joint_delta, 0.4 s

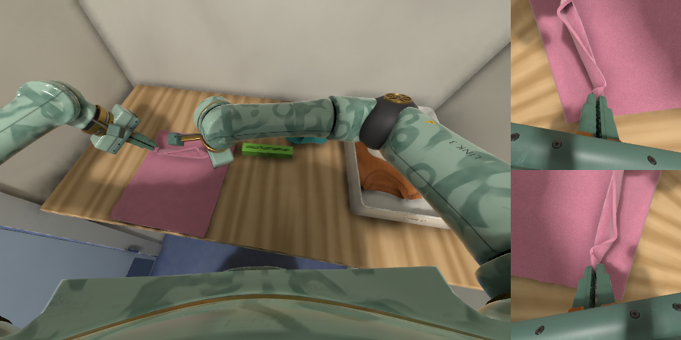R joints 83 4 -90 97 78 -90 9, 470 109 56, 33 27 -90, 85 33 41, 5. L joints 55 64 -50 104 109 -83 -82, 507 299 56, 19 -39 -90, -66 63 -41, 3. Torso joints 267. Base. Camera 163 -2 485, 50 -2 -87, -3 -100 0

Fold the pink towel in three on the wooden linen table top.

R485493488481502514447499 L484494491497477499465499 B500500500
